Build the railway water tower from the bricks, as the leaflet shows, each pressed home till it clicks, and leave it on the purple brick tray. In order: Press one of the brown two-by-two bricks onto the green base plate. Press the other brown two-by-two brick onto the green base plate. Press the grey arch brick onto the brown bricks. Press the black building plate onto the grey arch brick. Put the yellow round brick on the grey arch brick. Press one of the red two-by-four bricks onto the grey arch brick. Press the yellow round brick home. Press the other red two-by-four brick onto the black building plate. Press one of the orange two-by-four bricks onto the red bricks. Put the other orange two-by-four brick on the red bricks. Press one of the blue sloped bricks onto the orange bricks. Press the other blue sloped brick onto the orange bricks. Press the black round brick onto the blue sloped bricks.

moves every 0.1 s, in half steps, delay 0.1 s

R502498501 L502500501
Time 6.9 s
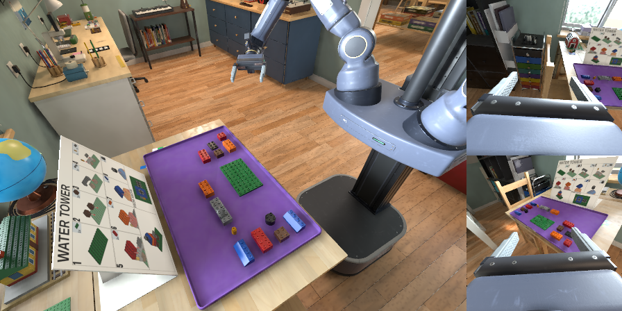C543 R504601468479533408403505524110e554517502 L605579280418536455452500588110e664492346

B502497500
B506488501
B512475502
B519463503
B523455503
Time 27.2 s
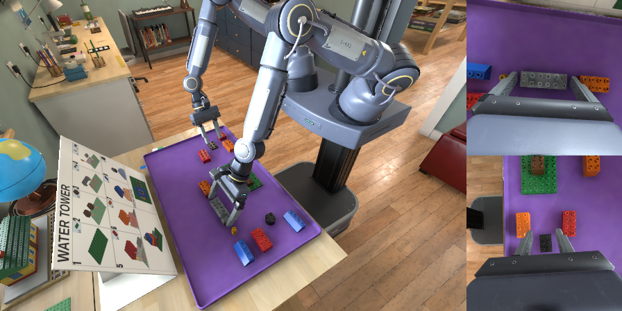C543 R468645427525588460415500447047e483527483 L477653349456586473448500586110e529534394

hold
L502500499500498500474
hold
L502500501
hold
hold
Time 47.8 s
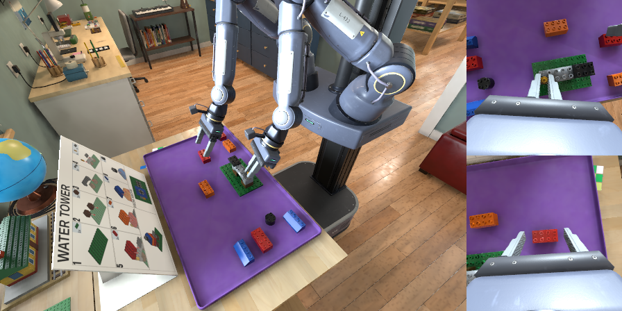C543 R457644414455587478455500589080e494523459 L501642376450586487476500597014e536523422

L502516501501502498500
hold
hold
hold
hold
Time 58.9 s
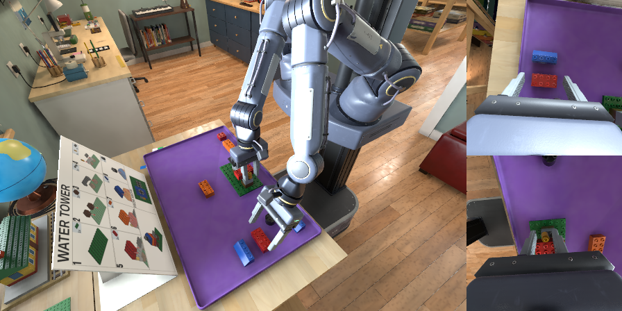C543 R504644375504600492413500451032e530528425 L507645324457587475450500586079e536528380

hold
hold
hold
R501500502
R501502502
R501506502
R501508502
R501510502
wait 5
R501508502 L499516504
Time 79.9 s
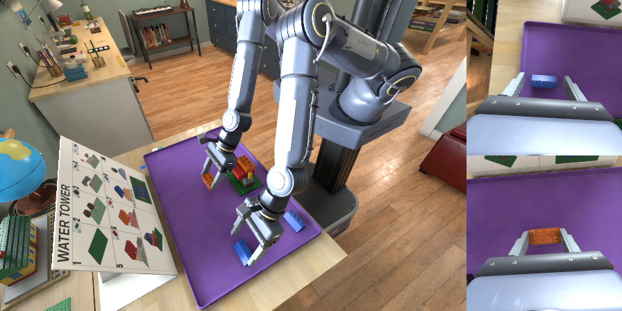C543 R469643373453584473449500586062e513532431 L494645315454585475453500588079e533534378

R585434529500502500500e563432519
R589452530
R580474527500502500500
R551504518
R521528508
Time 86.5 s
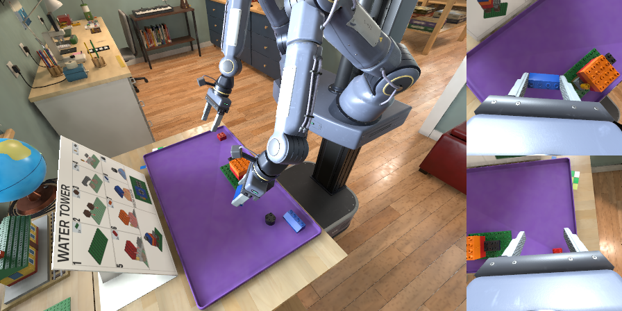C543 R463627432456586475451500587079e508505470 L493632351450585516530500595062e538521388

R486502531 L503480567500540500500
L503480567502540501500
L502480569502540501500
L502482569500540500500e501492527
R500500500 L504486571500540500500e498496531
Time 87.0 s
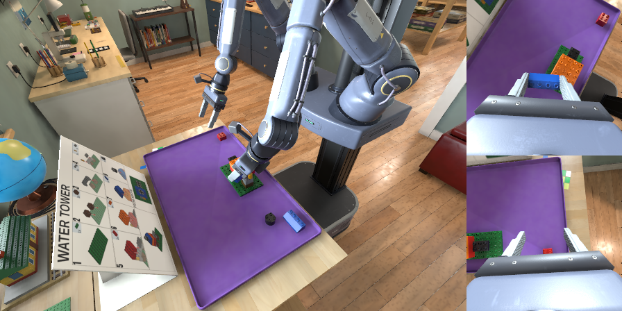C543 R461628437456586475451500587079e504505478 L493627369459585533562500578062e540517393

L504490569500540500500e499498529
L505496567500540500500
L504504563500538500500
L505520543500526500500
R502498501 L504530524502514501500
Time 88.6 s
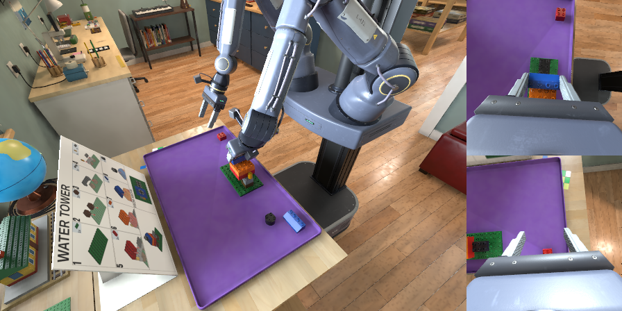C543 R461628437456586475451500587079e504505477 L494631388474585546587500549062e538519400

hold
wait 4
L502502501
L502504501499502498500
L502506501
L501506502500500500500
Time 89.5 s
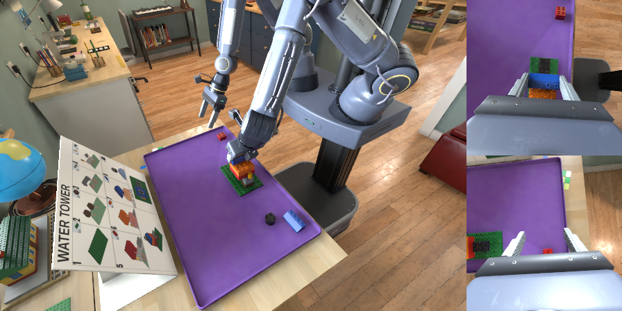C543 R461628437456586475451500587079e504505477 L494631388476585546588499548062e538519400

L502508501
L502510501
L502510499
L502512499498500499500
R501500498
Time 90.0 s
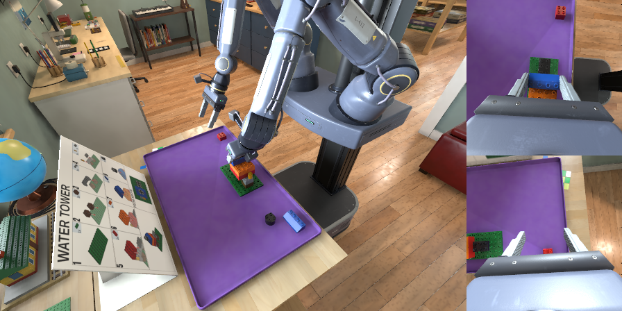C543 R461628437456586475451500587079e504505477 L494633389475585547588500548062e537520399

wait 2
R502498501
hold
L502516499
L502522499496500499500
L502524501
L502522499
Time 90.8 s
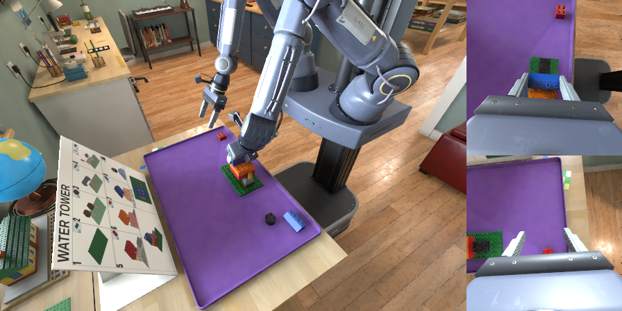C543 R461628437456586475451500587079e504506477 L494633389475585546588500548062e536521399

Le487516509
hold
hold
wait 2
L502512499
L502504499498500499514
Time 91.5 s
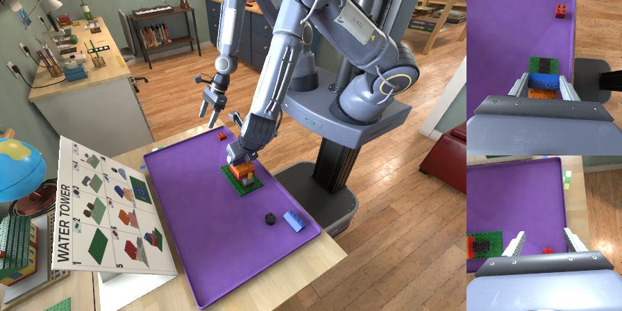C543 R461628437456586475451500587079e504506477 L494633389475585546588500548062e536521400

L502502499
hold
hold
L502500501500500500500
hold
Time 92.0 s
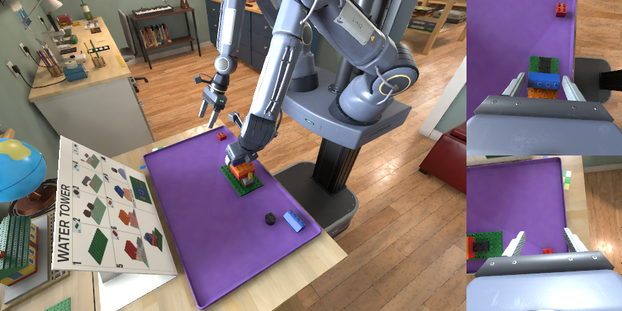C543 R461628437456586475451500587079e504505477 L494634388475585546588499548076e536521400

hold
hold
L504474499500498500500
R505498497 L508448492499494502471
R515486483 L521436477499480502500
R528476464 L534440459501468502500
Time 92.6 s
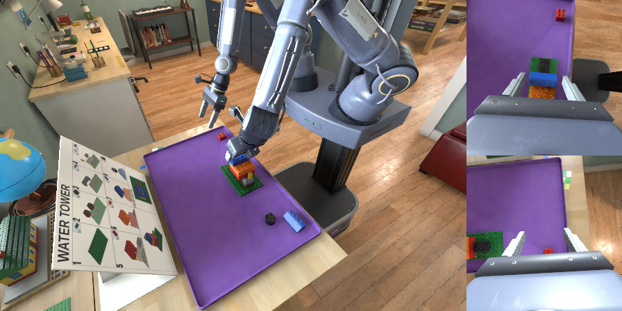C543 R461628436456586475451500587079e505505477 L495627387473585545586500551076e539517401

R545474438 L541442447501462502500
R560482421e572488414 L544446443499460502500e551456495
R567488410499498502500e586494403 L546446444500460500500e552458499
R567492410e593504405 L545448446501462502500e552462497
R566496408e590510416 L544448443501460502500
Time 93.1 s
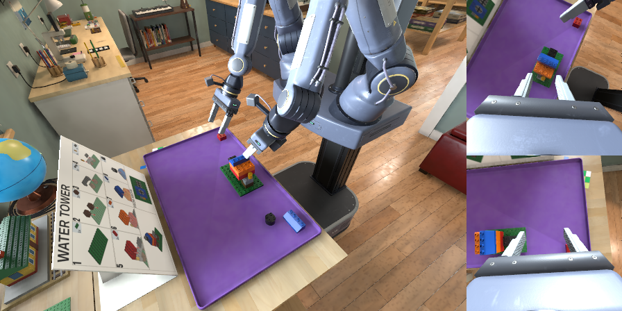C543 R475623417456586475451500587079e521501460 L505612373458584533563501578047e553504399

R566498408499500502500e561514442 L544450443499460502500
R567502410499500502500 L546450444500462500500
R570504409 L546450442500460500500
R569504411 L546452444499462502500
R570506409498498501500 L546450442499460502500
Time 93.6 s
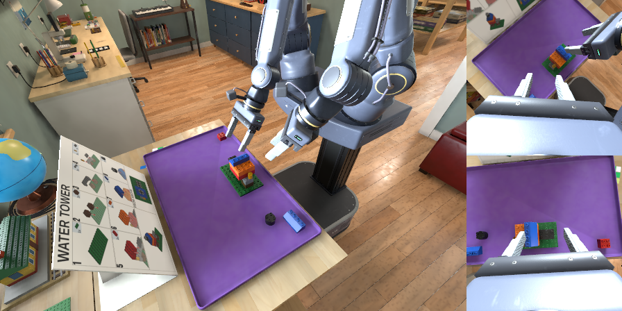C543 R492623393455586475450499587079e535505445 L517599358447583516530501595047e568495399

R567508410 L548450442499460502500e539484518
R565510410 L548452442499462502500e527490524
R568514408 L549450440499460502500e518494525
R568516408498498501500 L549450440499460502500e509498529
R567518410 L551450441499460502500
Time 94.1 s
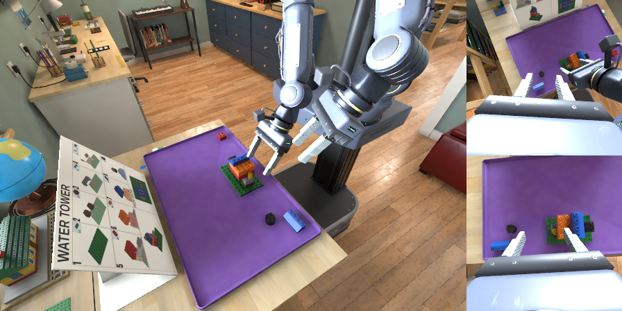C543 R510626368454585474450499586079e539514434 L530586342443582496494501600047e579491404

R567522412 L550452443499460502500
R567528412499500502500 L551452441499460502500
R561536417 L548454444500462500500
R557546424498498501500 L544458450502466501500
R545552438 L535466462499474502500
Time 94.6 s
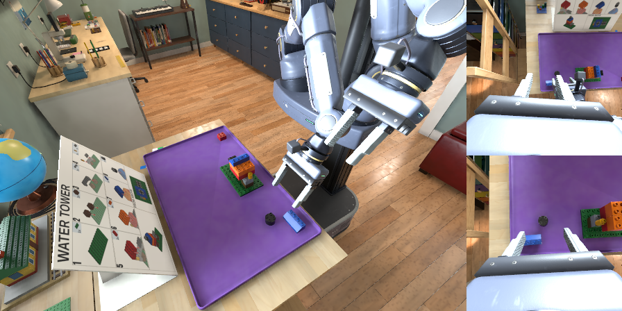C543 R527634345453584474450499586079e547530420 L544574326447582476460500591047e576492410

R531550461e529564470 L522480479499484502500
R513540483
R503522497
hold
hold
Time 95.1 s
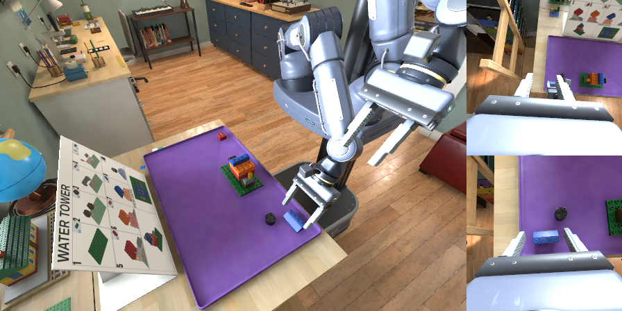C543 R533645337453584473449499586079e552545413 L547570322449581472451500587047e574492411

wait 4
L499498504
R501498504
hold
L501498504
hold
R499500502
R499516502
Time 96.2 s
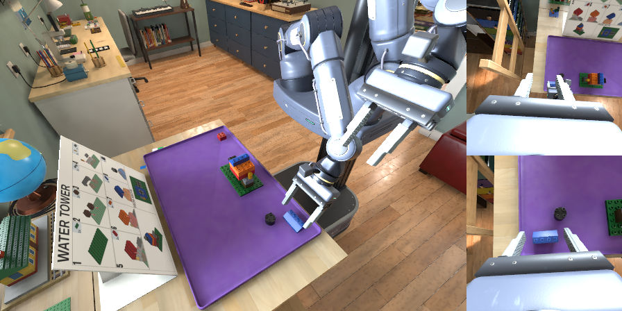C543 R533645338453584472449500586079e552544413 L547570322449581472451500587047e574492411

R501532504
R501538504
R499532502
R499522502
R501512502
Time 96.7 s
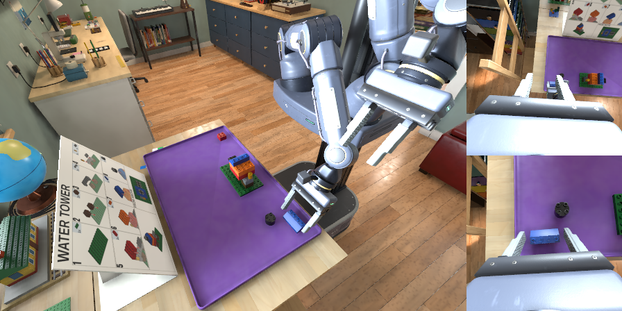C543 R533652338453584473449500586079e553550411 L547570322449581472451500587047e574492411

R501506502
hold
hold
R499496502499500502472
R501498502
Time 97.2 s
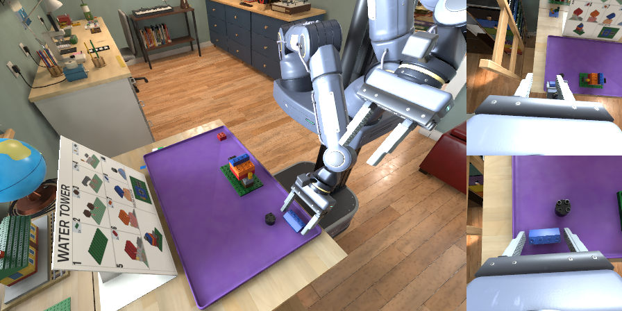C543 R533654338453584472449500586079e553551411 L547570322449581472451500587047e574492411

hold
hold
hold
hold
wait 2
R496478507500492500500
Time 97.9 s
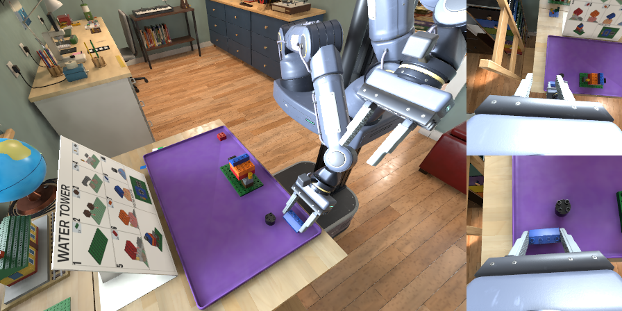C543 R533654338453584472449499586062e553551411 L547570322449581472451500587047e574492411

R491460512500484500500
R480454520500474500500
R474462526500466500500 L499500504
R471464532501460498500 L492520508501502498500
R472468534501460498500 L482544514501504498500
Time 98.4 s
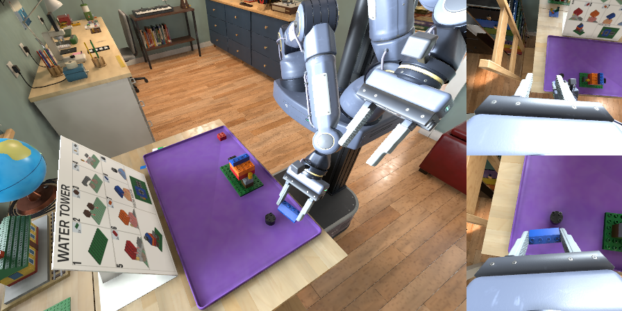C543 R529645342460584463432500573062e549539415 L547571322449581472451500587047e574492411

R472470536500460500500 L470570521501506496500
R472472536500460500500 L464586526501508496500
R469472537500460500500 L459596529501508496500
R469472537500462500500 L459598529501508496500e477512446
R471474538500462500500 L459598529502508494500e459522446
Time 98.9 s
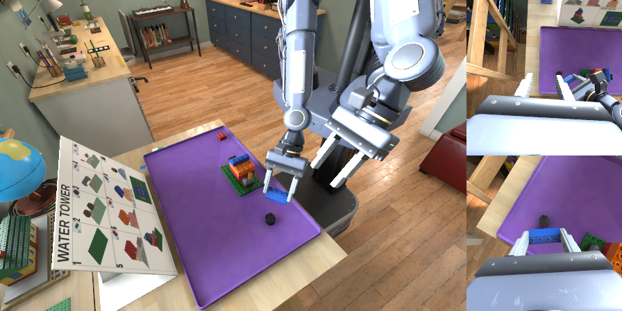C543 R521638351476584451410500543062e540525424 L537592327450583476457500590047e573493403

R471476540501460498500e426474545 L459598529502510494500e443532448
R473478540502460499500e369490567 L457598528501510496500e431544455
R471478540500460500500e330512589 L457598528501508496500e419556462
R470478542500460500500e325534605 L457598528501508496500e412568473
R470478542501460498500e345554610 L458596526501510496500e412576481
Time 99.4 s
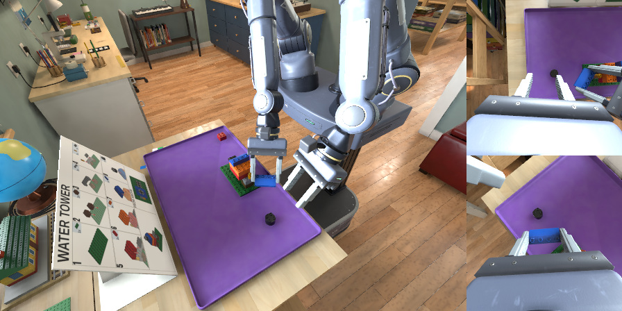C543 R513632361495584446400499508062e515520439 L526619334452586481464500593047e557502390

R473478540501460498500e368568610 L460596527501510496500e416582488
R473478540499460498500 L462590525501508496500e427580493
R470482542500460500500 L470576521501506496500e443568497
R470486544500458500500 L479556517502504499500e461554500
R470490544500458500500 L489528510e479530501
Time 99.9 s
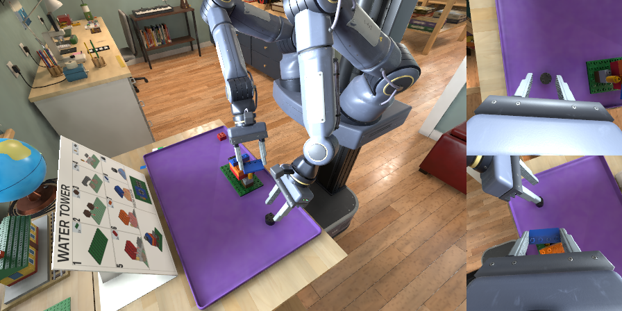C543 R504626371515584448404500472062e483536466 L516643340455588486471500596047e537522387

R471500540499462498500 L497508503500502500500e494510500
R483518526500476500500 Le498500499
R495534511
R501526502
hold
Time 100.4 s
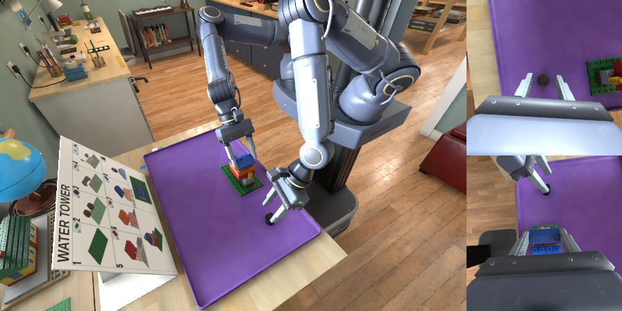C543 R499630378526584453412500452062e474550478 L515645340454588487472500596047e535526387

hold
hold
L502498501
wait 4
R502500499 L502498499
hold
hold
